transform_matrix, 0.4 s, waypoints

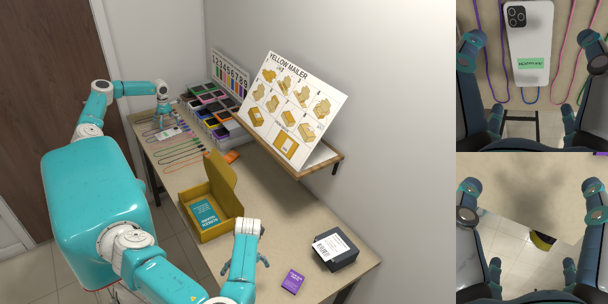R 336 -372 982, 1 1 -100, -35 -94 -1, 126, tips 0 -72 123, 72 0 123, 0 72 123, -73 0 123. L 453 589 936, 0 0 -100, 73 -68 0, 122, tips 0 68 123, 67 0 123, 0 -68 124, -68 0 123. Base. Camera 35 -767 1900, 39 65 -65, 86 -52 0
right matrix: 0.937 -0.348 0.011 0.336 -0.348 -0.937 0.009 -0.372 0.007 -0.012 -1.000 0.982; gripper: 0.126; thumb: 0.000 -0.072 0.123; index: 0.072 0.000 0.123; middle: 0.000 0.072 0.123; ring: -0.073 0.000 0.123
left matrix: 0.681 0.732 -0.002 0.453 0.732 -0.681 -0.005 0.589 -0.005 0.002 -1.000 0.936; gripper: 0.122; thumb: 0.000 0.068 0.123; index: 0.067 0.000 0.123; middle: 0.000 -0.068 0.124; ring: -0.068 0.000 0.123
base: 0.000 0.000 0.000

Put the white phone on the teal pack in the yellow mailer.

right matrix: 0.937 -0.348 0.011 0.336 -0.348 -0.937 0.009 -0.371 0.007 -0.012 -1.000 0.982
left matrix: 0.657 0.754 -0.004 0.443 0.754 -0.657 -0.007 0.591 -0.007 0.002 -1.000 0.871; gripper: 0.111; thumb: 0.000 0.063 0.123; index: 0.061 0.000 0.123; middle: 0.000 -0.062 0.124; ring: -0.061 0.000 0.123
